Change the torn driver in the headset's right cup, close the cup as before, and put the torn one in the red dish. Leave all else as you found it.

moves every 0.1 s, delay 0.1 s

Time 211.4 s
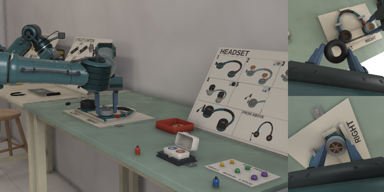C510 R463575602499600500405499468051e465531528 L424548641561579501501500400058e336558643

R500500500500500500500
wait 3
R500500500500500500510
R500500500500500500509
hold
hold
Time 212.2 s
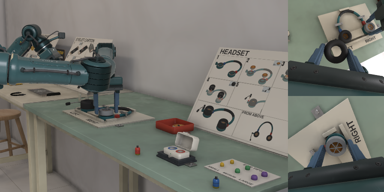C510 R463576602499600500405499468060e465531528 L424548641561579501501500400058e336558643

R500500500500491500500
R500500500500470499500
R500500499500452499500
R500500499500446500500
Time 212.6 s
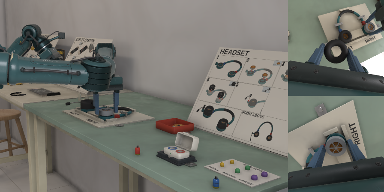C510 R463576602500600500419500442060e465531528 L424548641561579501501500400058e336558643

R500500500500445500500
R500500501499445500500
R500500500499445500500
R500500500500445500500
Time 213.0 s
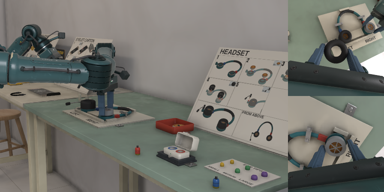C510 R463576602500600500488500401060e465529528 L424548641561579501501500400058e336558643

R500500500500446500500
R500499500499446500500
R500499500499445500500
R500500500500445500500
